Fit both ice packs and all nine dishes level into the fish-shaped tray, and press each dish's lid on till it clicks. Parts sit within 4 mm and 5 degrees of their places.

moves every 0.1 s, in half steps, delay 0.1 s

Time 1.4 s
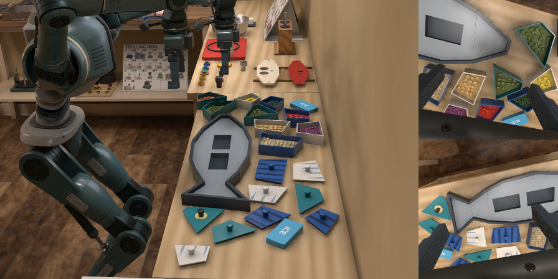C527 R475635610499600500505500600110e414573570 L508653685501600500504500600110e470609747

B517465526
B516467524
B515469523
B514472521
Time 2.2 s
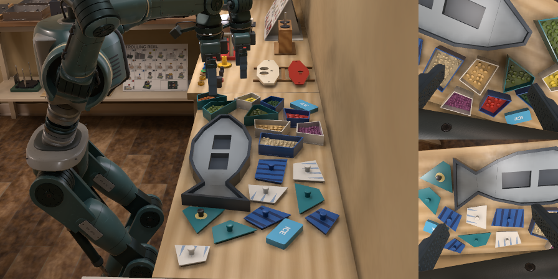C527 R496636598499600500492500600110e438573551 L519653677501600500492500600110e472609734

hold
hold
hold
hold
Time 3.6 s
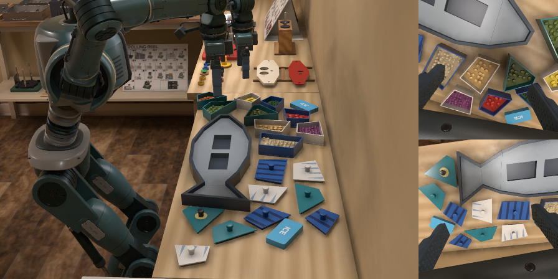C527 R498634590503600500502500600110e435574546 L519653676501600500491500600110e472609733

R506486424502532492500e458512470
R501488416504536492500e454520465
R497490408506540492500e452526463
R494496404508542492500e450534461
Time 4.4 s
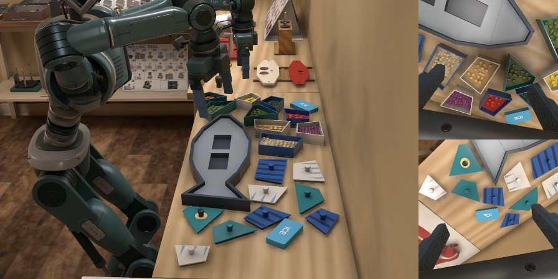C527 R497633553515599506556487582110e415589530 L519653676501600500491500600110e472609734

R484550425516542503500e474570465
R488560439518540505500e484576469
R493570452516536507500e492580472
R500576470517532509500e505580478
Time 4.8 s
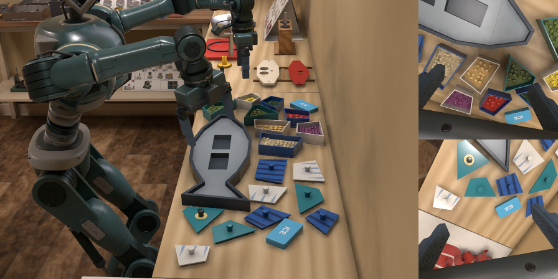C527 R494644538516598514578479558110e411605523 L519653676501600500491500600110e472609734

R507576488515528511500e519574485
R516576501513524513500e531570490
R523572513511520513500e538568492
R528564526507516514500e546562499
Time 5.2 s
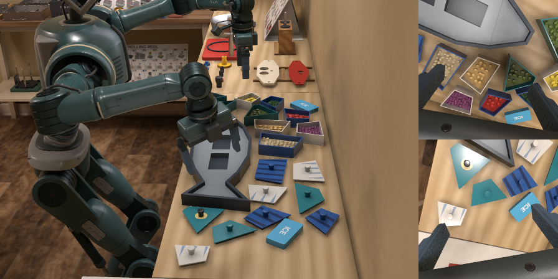C527 R496661536511597522590481539110e416621521 L519653676501600500491500600110e472609733

R534556536503512512500e552554505
R536550540501508512500e557542511 Le500498498
R539540542497506510500e561530512
R543528546492504508500e563520516
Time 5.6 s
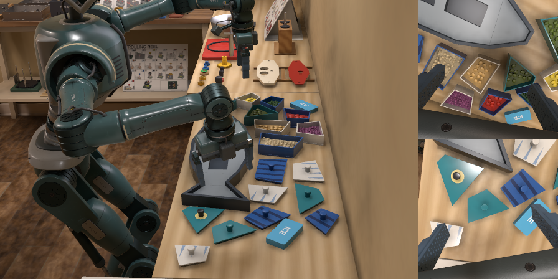C527 R503672544504597523594488532110e428630523 L519653676501600500491500600110e472609733

R541520544490504509500e561510518
R538512538488504507500e553502519
R534506536486502505500e553498521
R532500532486502503500e545494519
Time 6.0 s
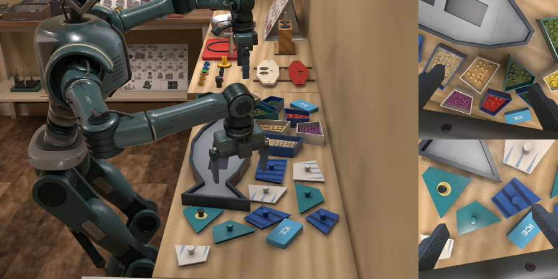C527 R511676553499599516595496530110e441631527 L519653676501600500491500600110e472608733

R530496526486502501500e539488518
R525494521486502499500e533488516
R521492517488502499500e527490514
R517492511490500499500e525488513
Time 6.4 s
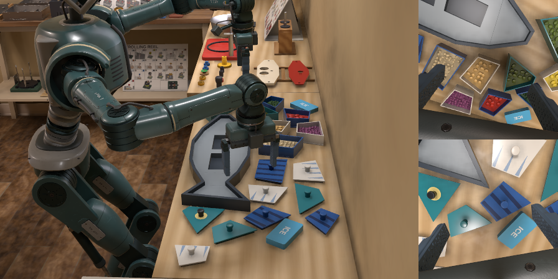C527 R517675558499600505596500528110e448629531 L519653676501600500491500600110e472608733

R512494507492500500500e515492509
R508496506e510492505
R506496504498500500500e508496506
R502498502
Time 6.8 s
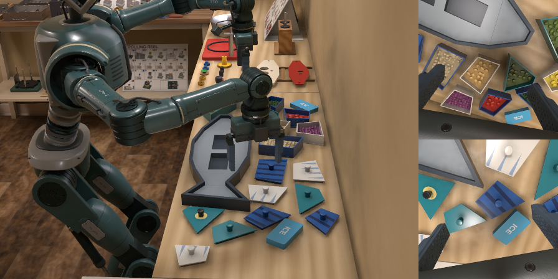C527 R520674560498600500596501528110e451627532 L519653676501600500491500600110e472608733

hold
hold
R507512488500512498460
R515524475500526498460
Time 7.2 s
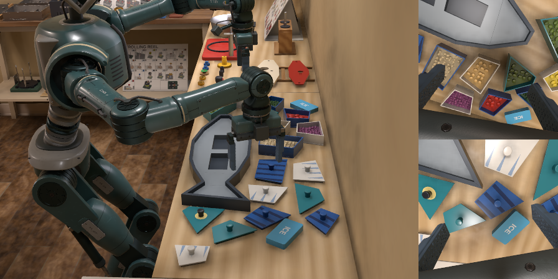C527 R520674560499600500596501527110e451628532 L519653676501600500491500600110e472609733

R526540460500542500460
R535552450500556500464
R539564440500566500500
R542566435500570498500
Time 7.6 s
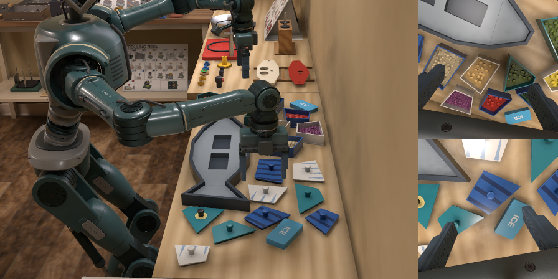C527 R526683551499600500600501493078e454631534 L519653676501600500491500600110e472609733

R540564438498566498500
R537556446498558500500
R528542458500544500500
R518526473500530498500
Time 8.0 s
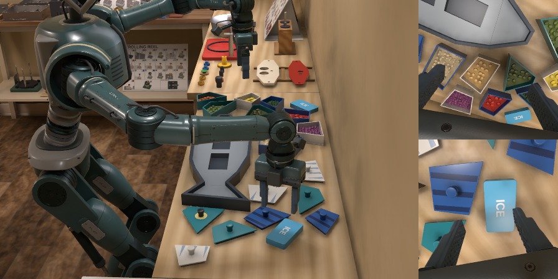C527 R534696538499600500586501449064e460635540 L519653676501600500491500600110e472609734

R509512487498514498500
R504504496
hold
R500500500500500500500
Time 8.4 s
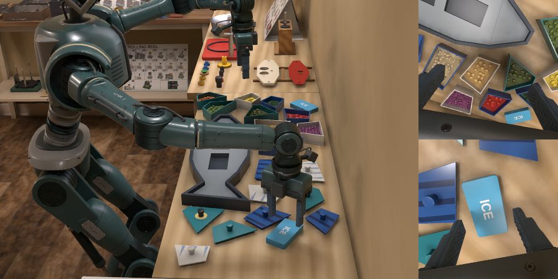C527 R536699535499600499581500441064e461636541 L519653676501600500491500600110e472609733

R500502500
R498512502
R498524502
R498532502
R500534502
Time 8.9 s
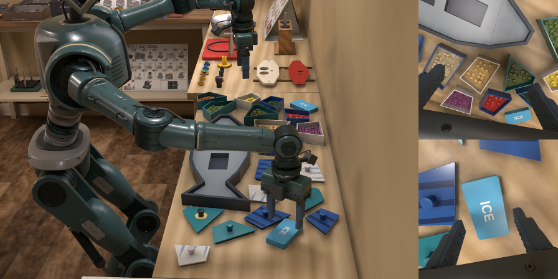C527 R536702536499600500581500441064e462638541 L519653676501600500491500600110e472609733

R500532500
R500524500
R500514500
hold
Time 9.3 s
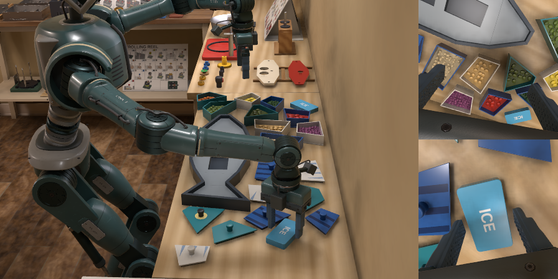C527 R535708536499600500581500441064e462640542 L519653676501600500491500600110e472609733

hold
R500498500500500500460
R500498500500500500460
R500500500500500500460
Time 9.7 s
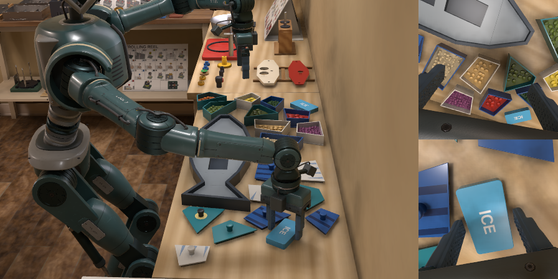C527 R535708536499600500581500441057e462640542 L519653676501600500491500600110e472609733

R500500500500500500460
R500500500500500500490
R500500500500500500490
R500500500500500500490
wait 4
R500480500
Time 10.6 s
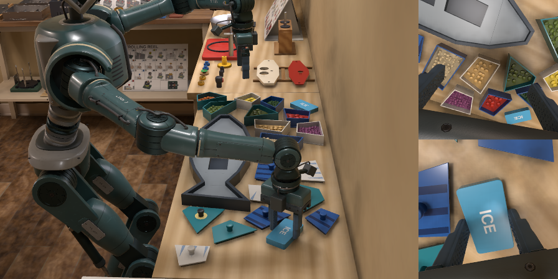C527 R535708536499600500581500441052e462640542 L519653676501600500491500600110e472609733

R498458504
R489446525500496500500
R477446549500492500500
R465464578500486500500
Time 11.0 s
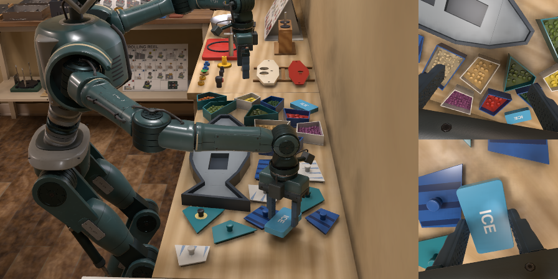C527 R533699541500600499583500444052e458636538 L519653676501600500491500600110e472609733

R456482601502482500500
R451496613502480502500e481492485
R451500615500480502500
R451500613500480502500
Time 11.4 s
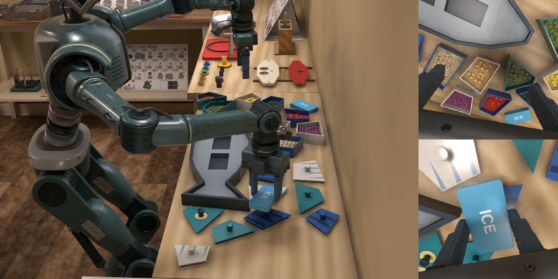C527 R523696564500600499590499456052e454634535 L519653676501600500491500600110e472609733

R449500613502480502500
R449500615502480502500
R451502615500480502500
R451502615500480500500
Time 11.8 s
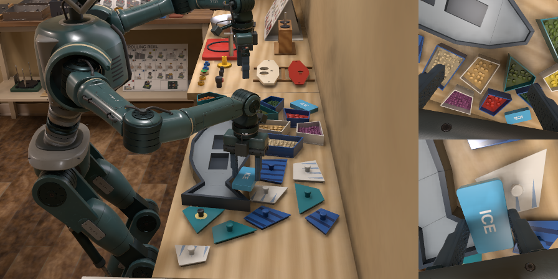C527 R512696588500600499595500470052e457636537 L519653676501600500491500600110e472609733

R451500613500480500500
R450500611500480500500
R452500607500480502500e547506549
R459504591502484502500e541506548
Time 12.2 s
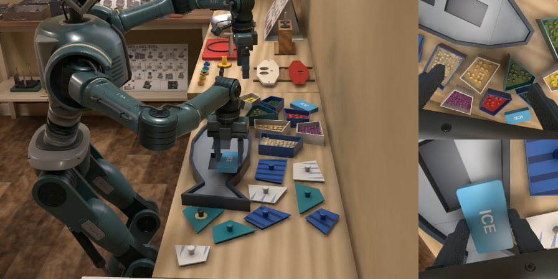C527 R502696612500600499599500484052e466638546 L519653676501600500491500600110e472609733

R470506572502488500500e530508538
R481516545502492500500
R489522525
R496516508500498500500
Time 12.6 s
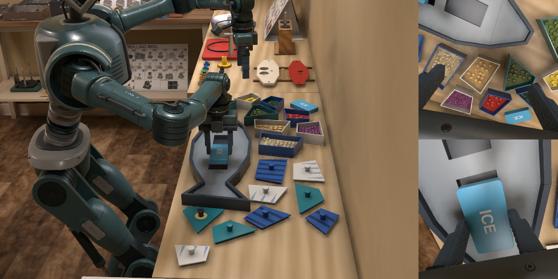C527 R497699623500600500600500490052e471640552 L519653676501600500491500600110e472608733

hold
hold
R500500500
R500504500
R500508500
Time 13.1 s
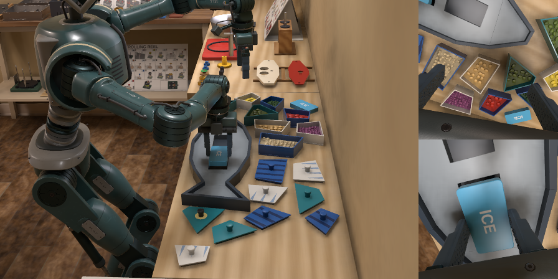C527 R497700623500600499600500491052e471641553 L519653676501600500491500600110e472608734

R500510500
R500510500
R498510500
R500512500
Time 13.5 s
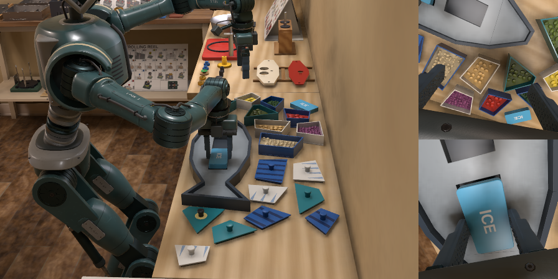C527 R497703623500600499600500491052e471642553 L519653676501600500491500600110e472608734

R500512500
R500510500
R500508500
R500506500
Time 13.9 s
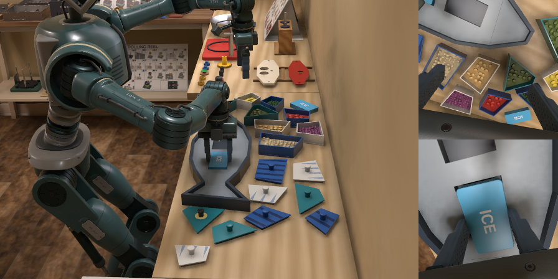C527 R497705623500600499600500491052e471643553 L519653676501600500491500600110e472608734

R500504500
R500506500
R500508500
R500500500
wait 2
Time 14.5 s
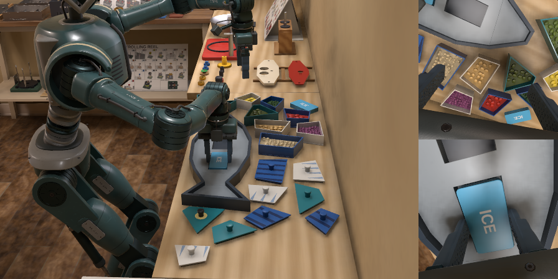C527 R497705623500600499600500491052e471643553 L519653676501600500491500600110e472608734

hold
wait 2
R500500500500500500510
R500500502500500500509
hold
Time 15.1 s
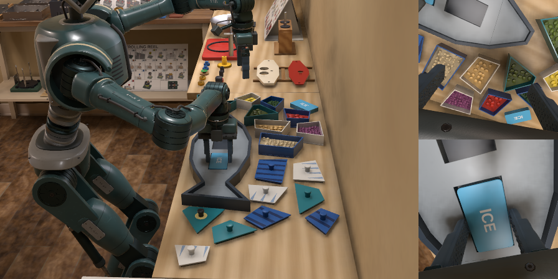C527 R497705623500600499600500491061e471643553 L519653676501600500491500600110e472608734

hold
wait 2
R495484488
R489464477
R477444455
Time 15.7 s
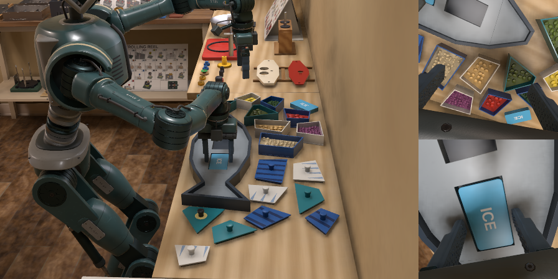C527 R496703622500600499600500491061e469641551 L519653676501600500491500600110e472608734

R468432436
R463426420
R459426412
R457426408
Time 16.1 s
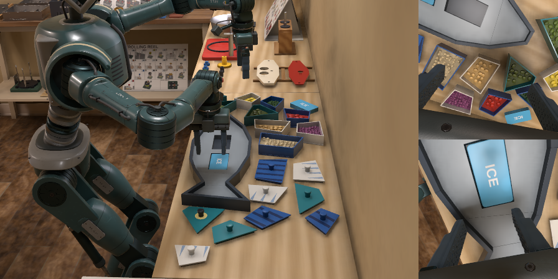C527 R489688607500600500600500491061e457633537 L519653676501600500491500600110e472608734

R457426410
R459432414
R461440420500500502500
R470458438
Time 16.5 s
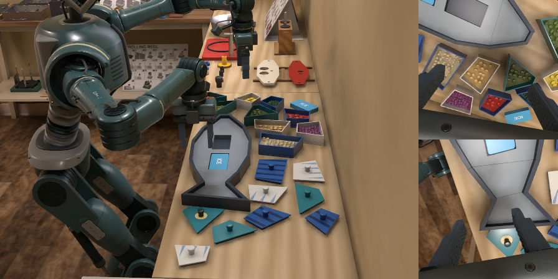C527 R481673589500600500600500491061e437627525 L519653676501600500491500600110e472608734

R480476459
R491492479
R498498492
R500500500500500500500
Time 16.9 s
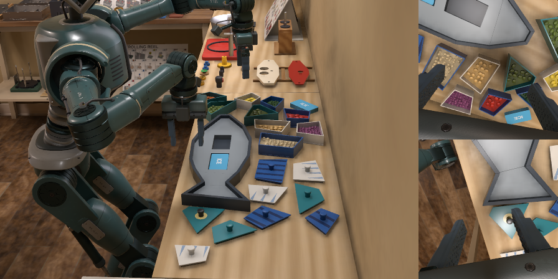C527 R477669581500600500600500491061e430626523 L519653676501600500491500600110e472608734

hold
R500500500
B500500494
B500501483
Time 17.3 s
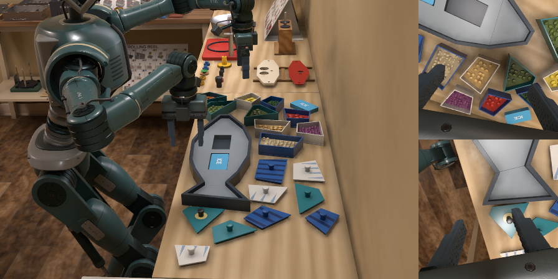C527 R477668581500600500600500490061e430626523 L520653676501600500491500600110e473608733

B499501469
B499502458
B499502448
B499502439
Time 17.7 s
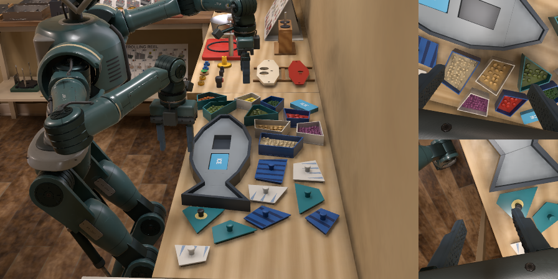C527 R467668572500600500598500479061e414626520 L521653661501600500503500600110e481608724

B499503432
B499503427
B499503423
B498503422
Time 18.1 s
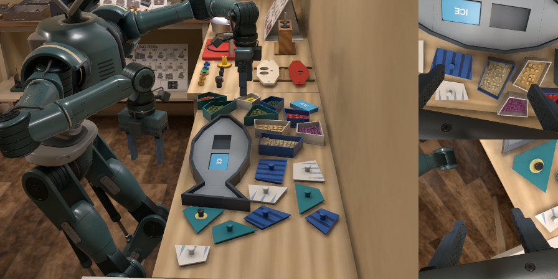C527 R447668559500600500591500458061e384626520 L519653635501600500524500597110e494608704

B498503424
B499503428
B499503432
B499502440
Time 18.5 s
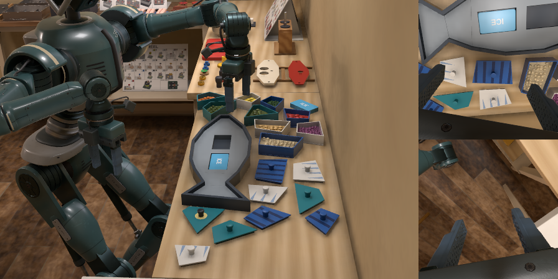C527 R424669550500600500580500439061e354626526 L511653608501600500545500589110e501608682

B499502449
B499502459
B499501470
B500500483
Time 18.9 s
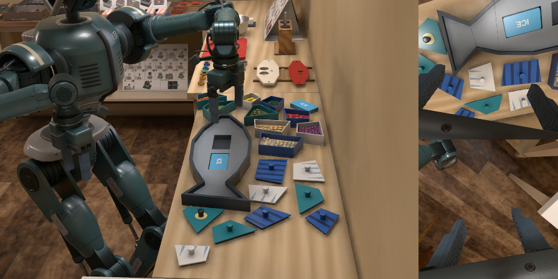C527 R410668548500600500571500430061e337626533 L504653594501600500556500583110e504608668

hold
hold
hold
hold
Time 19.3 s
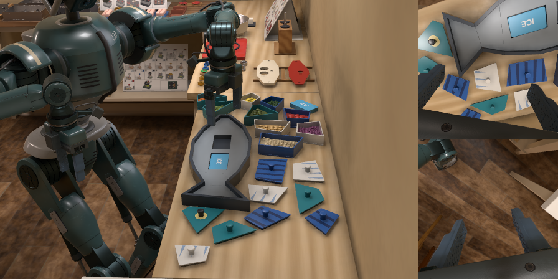C527 R409668548500600500570500429061e336626533 L503653593501600500557500582110e504608667

hold
hold
L509506519500496500500
L522514540500490500500
L538522566500482500500
